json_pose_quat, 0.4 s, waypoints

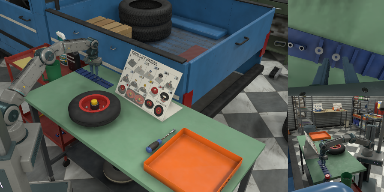R 599 -429 929, 0 0 -100, 42 91 0, 25. Base. Camera -1163 -579 1939, 82 -9 -57, -10 -99 1
{"arm": {"position": [0.599, -0.429, 0.929], "rotation": [0.002, -0.215, -0.977, -0.002], "gripper": 0.025}, "base": [0.000, 0.000, 0.000]}

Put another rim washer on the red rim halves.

{"arm": {"position": [0.599, -0.428, 0.905], "rotation": [0.001, -0.215, -0.977, 0.003]}}
